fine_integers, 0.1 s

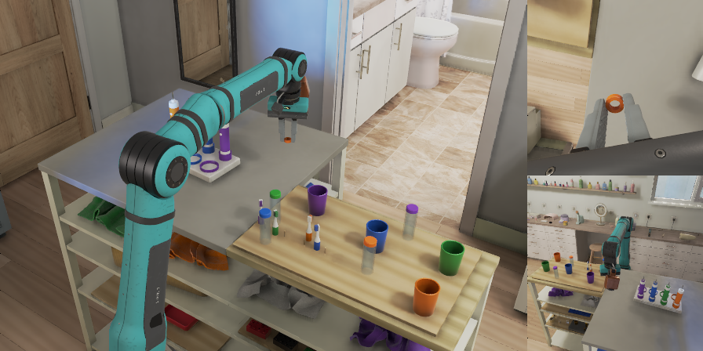R 771 -19 1013, 0 -1 -100, -36 93 -1, 21. Base. Camera -548 -732 1856, 72 43 -55, 51 -86 -1
77125,-1927,101307,-5788,30860,-86,2118,0,0,0

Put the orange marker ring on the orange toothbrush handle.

78137,5333,103375,-5789,30833,-5,1517,-20,-15,0
